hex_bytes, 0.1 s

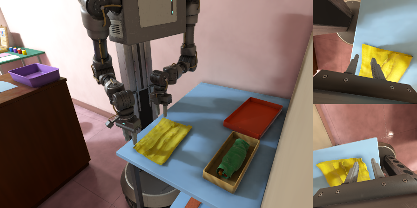R -154 571 693, 1 100 -1, -82 1 57, 36. L -9 572 902, 0 100 -5, 82 -2 -57, 36. Base. Camera 623, -3 49 87, 100 7 0

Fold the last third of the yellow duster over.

7B77AA8228008007F1AB281F7E785E8018207F2AC7800800800
